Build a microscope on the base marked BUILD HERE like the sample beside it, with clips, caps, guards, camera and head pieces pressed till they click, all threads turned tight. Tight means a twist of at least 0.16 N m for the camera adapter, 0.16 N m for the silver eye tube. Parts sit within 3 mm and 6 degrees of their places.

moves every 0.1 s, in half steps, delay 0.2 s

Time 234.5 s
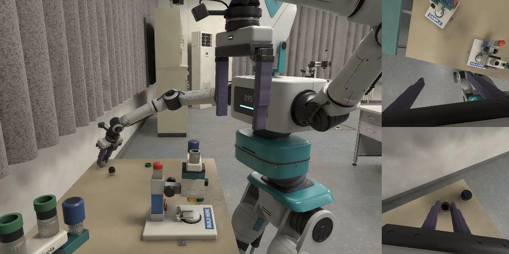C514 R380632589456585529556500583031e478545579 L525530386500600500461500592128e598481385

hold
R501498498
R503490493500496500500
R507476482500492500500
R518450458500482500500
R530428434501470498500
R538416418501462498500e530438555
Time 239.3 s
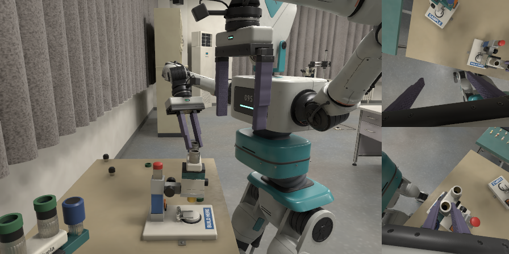C514 R504570464522586454414495450030e479512569 L525530386500600500461500592128e598481385

hold
R500504500500512500500
R498504499498528499500e511478512
R496504499498548499500e521454512
R496504499498564499500
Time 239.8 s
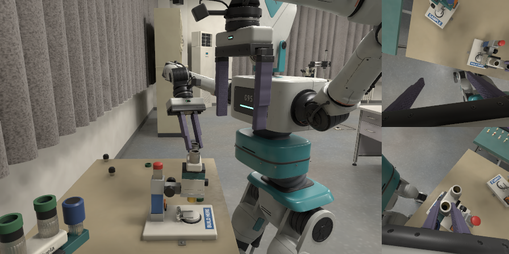C514 R504571464517586451409495459030e480510571 L525530386500600500461500592128e598481385

R496504499496570499500
R494502501496570499500
R494502501498570499500
R496500502498568499500e530434440
R497500500497556500500
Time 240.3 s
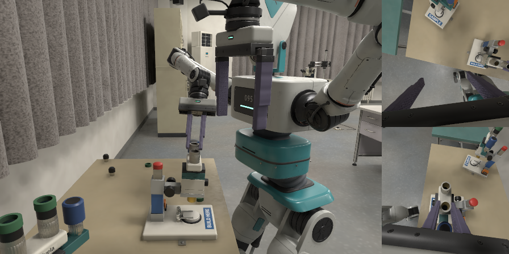C514 R503571464484584448402495521030e487493566 L525530386500600500461500592128e598481385

R497500500498538499500
R499498502498520499500
R499498502500506500500
R500500500
hold
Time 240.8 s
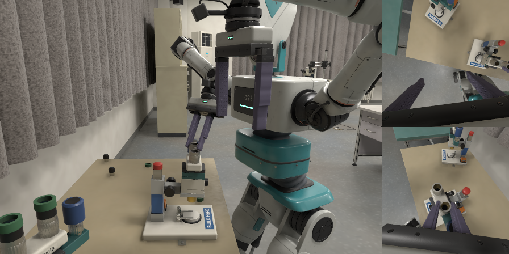C514 R502571464469583453413496550030e491486557 L525530386500600500461500592128e598481385

R500500500500500500510
hold
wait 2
R500500500503500500500
R500502500512496494500
R500504500522488489500
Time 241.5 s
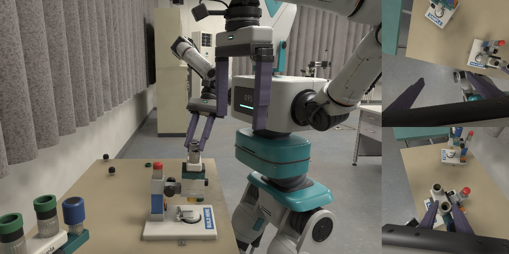C514 R502571464469583454413496550040e491485557 L525530386500600500461500592128e598481385

R502504501527470489500
R504504501529450490500
R503504503532428492500
R503504503532414498500
R503504503533406504500
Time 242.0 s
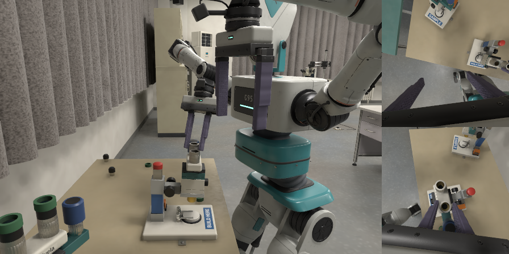C514 R503571464485593466404495529040e488490555 L525530386500600500461500592128e598481385

R500504503534400509500e492520437
R500502503532398515500
R500502503527398517500
R499500502517398514500
R497500500508398506500e496516486
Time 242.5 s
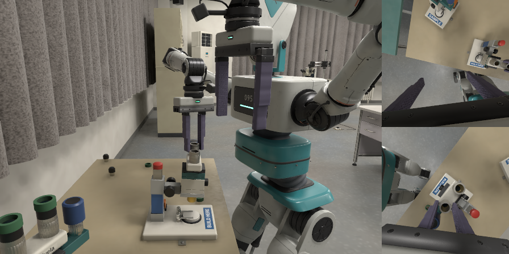C514 R503572465499600493419495442040e483498542 L525530386500600500461500592128e598481385

R497500500506400502500
R500500500506400499500
R501500498506398499500
R500500500504398501500e493520497
R500500500504398501500
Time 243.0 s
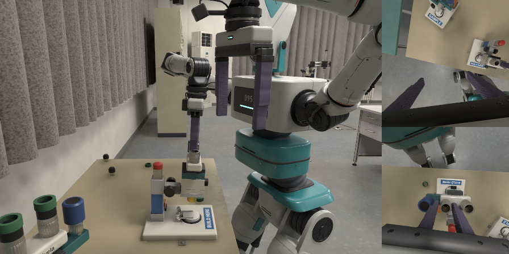C514 R503572465495600500502500400040e482503536 L525530386500600500461500592128e598481385

R500500500504398501500
R500502500504400501500
R500502500504406501500e495514496
R500500500504432501500
R500500500503460500500
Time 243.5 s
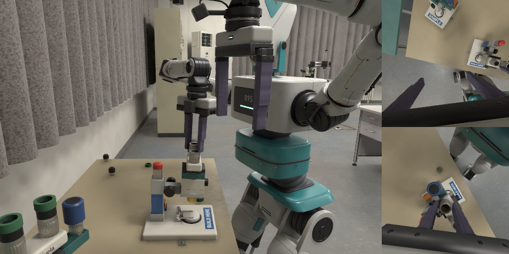C514 R503572465495600499584504445040e479510535 L525530386500600500461500592128e598481385

R500500500502482501500
hold
R500500500500500500500
R500500500
R500500500500500500460
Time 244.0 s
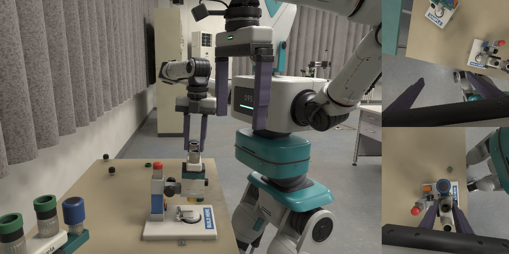C514 R503572465494600500598505479040e479511535 L525530386500600500461500592128e598481385

R500500500500504500500
R500500500500512500500
R500500500498532499500
R500500500497554500500
R500500500496578499500
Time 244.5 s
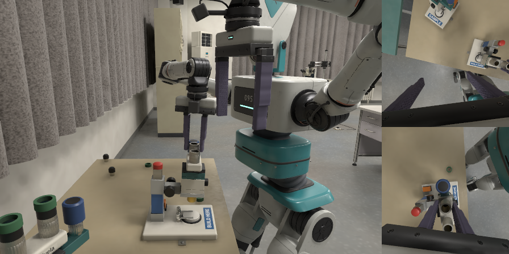C514 R503572465495600500596505471030e479511535 L525530386500600500461500592128e598481385

R500500500494596501500e506478505
R500500500494604501500
R500500500494606501500
R500500500494608501500e512474504
R500500500494610501500
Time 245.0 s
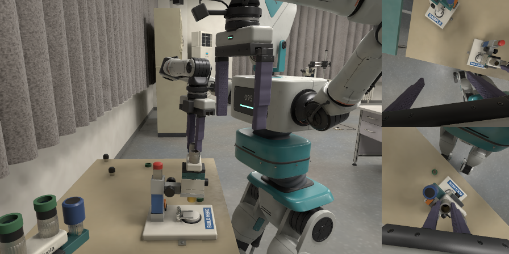C514 R503572465495600500543502410030e481506536 L525530386500600500461500592128e598481385

R500500500494610501500
R499500502496608499500e513472503
R499500502496608499500
R499500502494608501500
R500500500496608499500
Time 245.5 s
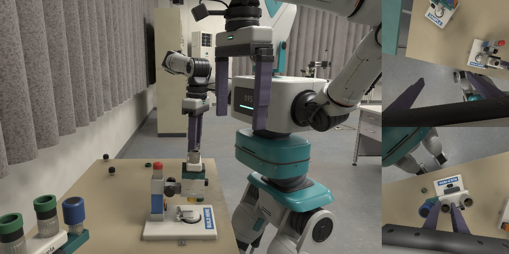C514 R503572465495600499445497417030e484498537 L525530386500600500461500592128e598481385

R500500500496608499500e520468498
R500500500496610499500
R500500500496610499500
R502500501496608499500
R502500501496608499500e528466497
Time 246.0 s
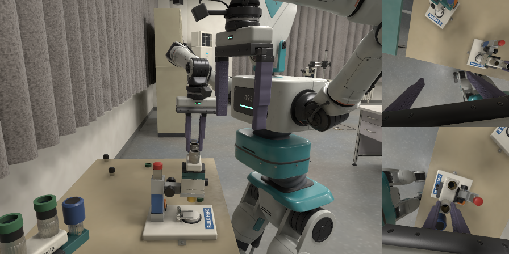C514 R503572465495600499400495506030e489490537 L525530386500600500461500592128e598481385

R502500501496608499500
R502500501496608499500
R502500501494608498500
R502500501494608498500e536466493
R500500500496608499500
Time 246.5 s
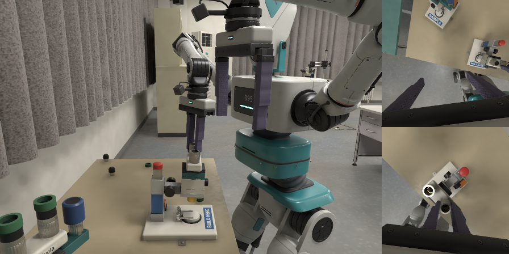C514 R503572465494600499454498589030e497482536 L525530386500600500461500592128e598481385

R500500500496608499500
R500500500494606498500
R500500500494600498500
R500500500496574499500
R500500500498544499500
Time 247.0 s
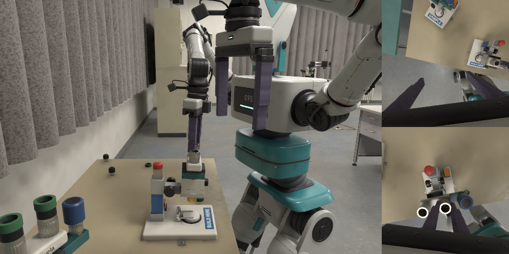C514 R503572465495600499551503586030e508473533 L525530386500600500461500592128e598481385

R500500500498520499500
hold
hold
R500500500500494500510
R500500500500484500500
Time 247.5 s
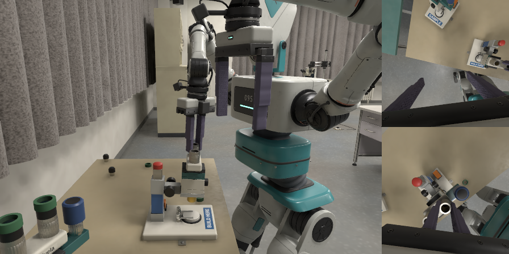C514 R503572465495600499574504567030e511472533 L525530386500600500461500592128e598481385

R500500500503460500500
R500500500503436500500
R500500500506412499500
R500500500506396499500
R500500500506388499500e460530511
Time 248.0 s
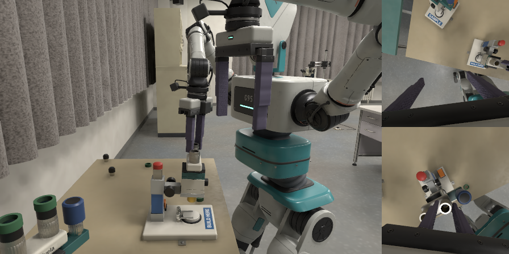C514 R503572465495600499544503590040e504476534 L525530386500600500461500592128e598481385

R500500500504386501500
R500500500504386501500
R500502500507384501500
R500502500507384501500
R500500500506386499500e475530503
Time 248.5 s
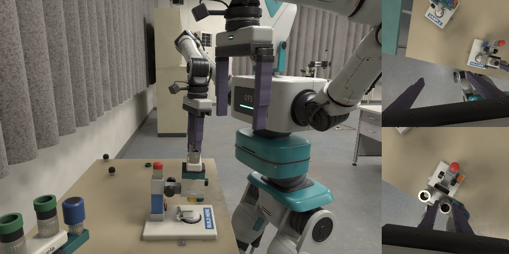C514 R503572465495600499442498581040e494485537 L525530386500600500461500592128e598481385

R500500500506386499500
R500500500504386501500
R500500500506386499500
R500500500507386501500e483528496
R500500500506386502500
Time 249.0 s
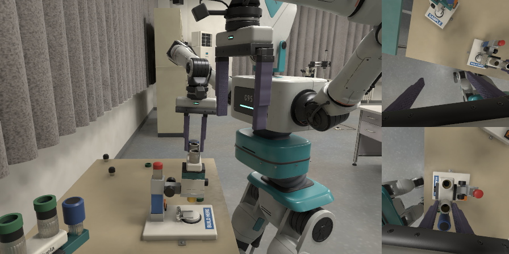C514 R503572465495600499401495486040e486494537 L525530386500600500461500592128e598481385

R501500498506384499500
R500500500506384499500
R500500500507386501500e490522497
R500502500507386501500
R500500500507384501500
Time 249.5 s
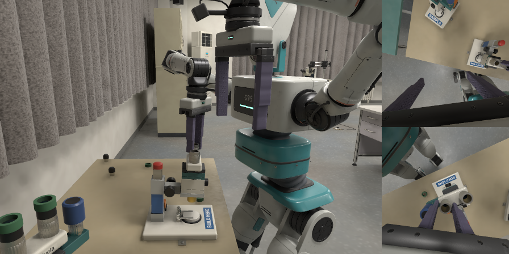C514 R503572465495600499458497409040e483501537 L525530386500600500461500592128e598481385

R500500500506384499500
R500500500504386501500e491522498
R500500500504388501500
R500500500506394502500
R500502500504422501500
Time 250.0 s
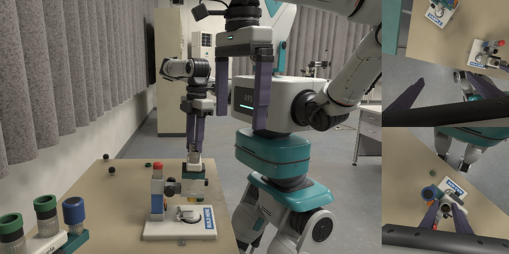C514 R503572465495600499569503428040e479509536 L525530386500600500461500592128e598481385

R500502500503454500500
R500500500503480500500
hold
hold
hold
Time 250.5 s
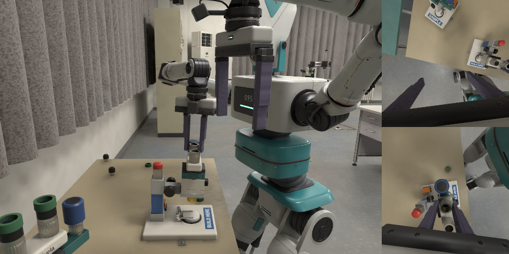C514 R503573465495600500596505472040e479512535 L525530386500600500461500592128e598481385

R500500500500506500460
R500500500497516500500e503490503
R500500500497538500500
R502500501497564500500
R500500500496588499500
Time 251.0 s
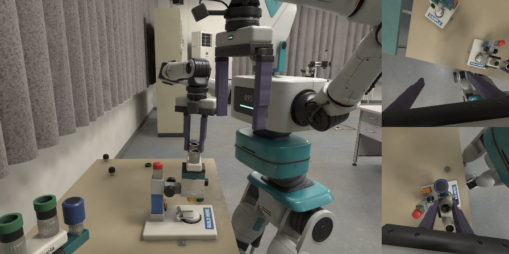C514 R503573465495600500593505463040e479510535 L525530386500600500461500592128e598481385

R500500500493604499500e508478506
R500500500493612499500
R500500500496614499500
R500500500496616499500e512472502
R500500500494616501500
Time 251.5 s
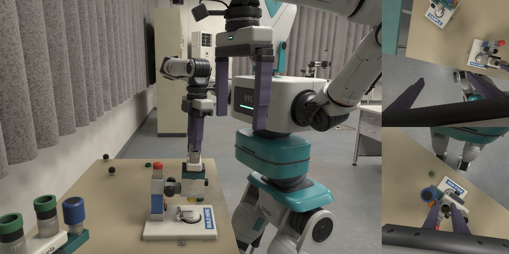C514 R503573465495600500537501407030e481506536 L525530386500600500461500592128e598481385

R500500500494616501500
R500500500494614501500
R499500502494614501500e517468504
R499500502494616501500
R499500502496616499500
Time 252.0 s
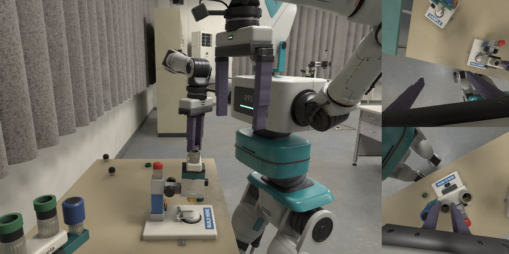C514 R503573465495600499427496432030e485497537 L525530386500600500461500592128e598481385

R500500500496616499500e521466499
R500500500496616499500
R502500501496614499500
R502500501496614499500
R502500501496616499500e532462495
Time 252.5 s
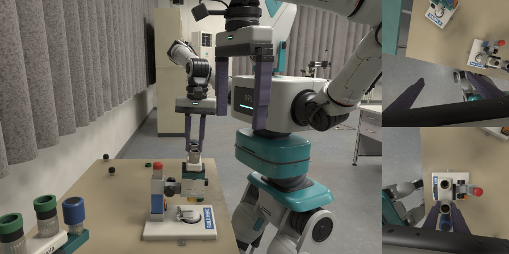C514 R503573465495600499403495525030e489490537 L525530386500600500461500592128e598481385

R502500501496616499500
R502500501496614499500
R502500501494614498500
R502500501494614498500e543466491
R500500500496612499500
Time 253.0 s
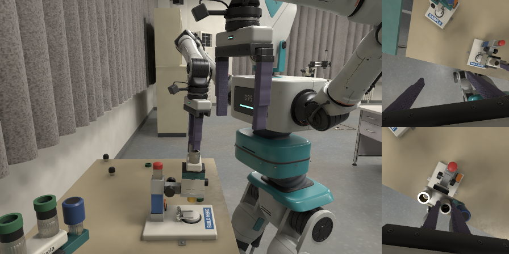C514 R503573465495600499478499597030e498481536 L525530386500600500461500592128e598481385

R500500500496606499500
R500500500496578499500
R500500500498546499500
R500500500500520500500
R500500500500506500500
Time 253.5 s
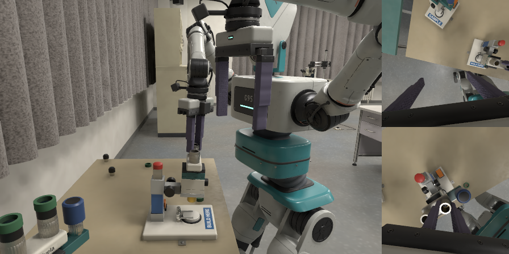C514 R503573465495600499570504571030e510472533 L525530386500600500461500592128e598481385

hold
hold
R500500500500494500510
R500500500500484500500
R500500500503460500500
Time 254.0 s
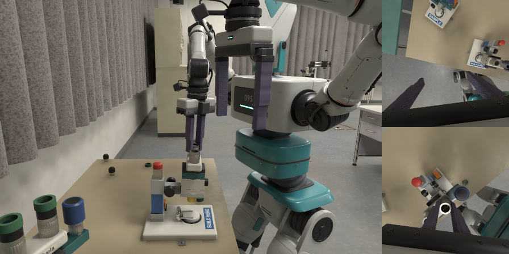C514 R503573465495600499574504567030e510472533 L525530386500600500461500592128e598481385

R500500500504434501500
R500500500506412499500
R500500500506396499500
R500500500506388499500
R500500500506386499500
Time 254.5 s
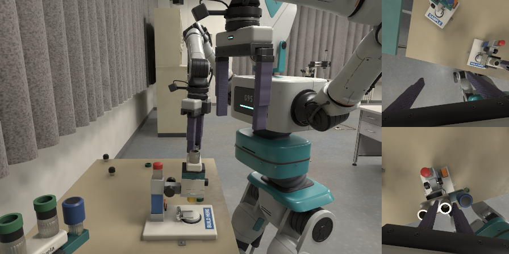C514 R503573465495600500535502594040e504476534 L525530386500600500461500592128e598481385

R500500500504386501500e465532508
R500500500504384501500
R500500500507384501500
R500502500507386501500e474532500
R500502500506386499500
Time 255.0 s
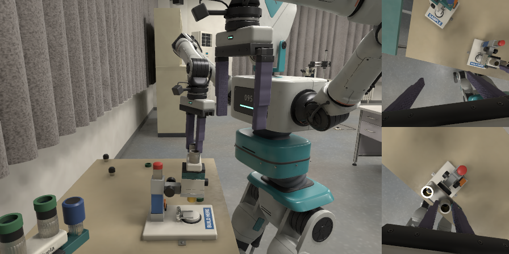C514 R503573465495600499425497566040e491488537 L525530386500600500461500592128e598481385

R502500501506384499500
R500500500506384499500
R500500500507386501500e484528497
R500500500507386501500
R500500500506386499500
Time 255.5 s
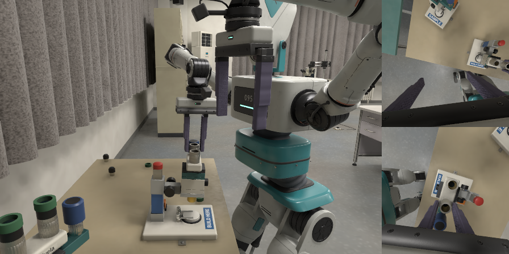C514 R503573465495600500407495463040e485497537 L525530386500600500461500592128e598481385

R500500500506386499500e486524502
R500502500506384502500
R501500498506384502500
R500500500507384501500
R500500500507386501500e491524495
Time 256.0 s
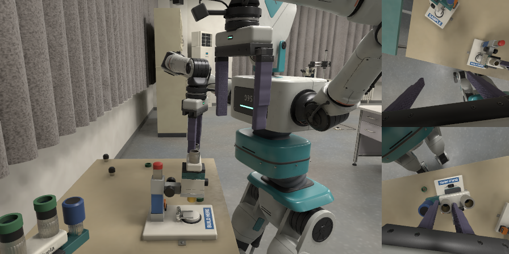C514 R503573465494600500490499400040e481504536 L525530386500600500461500592128e598481385

R500500500506386499500
R500500500506386499500e493522497
R500502500507394501500
R500500500504422501500
R500500500502454501500
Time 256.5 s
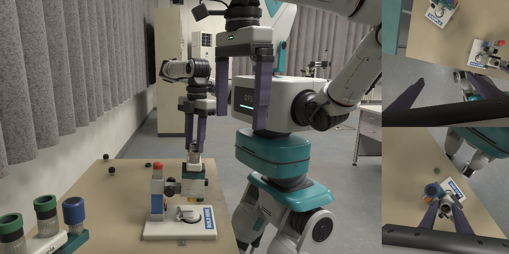C514 R503573465495600500583504445040e479511535 L525530386500600500461500592128e598481385

R500500500500480500500
R500500500500494500500
hold
hold
R500500500500506500460
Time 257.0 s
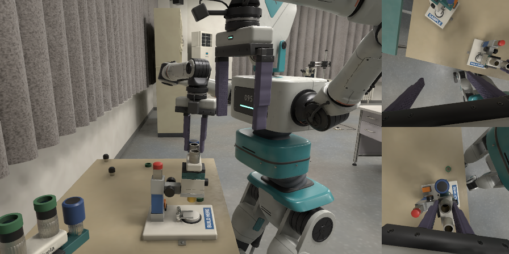C514 R503573465495600499596505473040e478512535 L525530386500600500461500592128e598481385

R500500500500516500500
R500500500498540499500
R500500500497564500500e506482502
R500500500496588499500
R500500500494606501500
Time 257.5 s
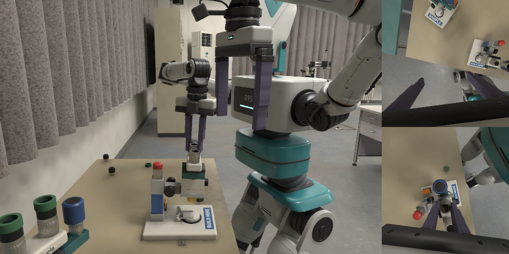C514 R503573465495600500588504453030e479510535 L525530386500600500461500592128e598481385

R500500500494614501500e509474505
R500500500496614499500
R500500500496614499500
R500500500494616501500e512472504
R499500502494616501500
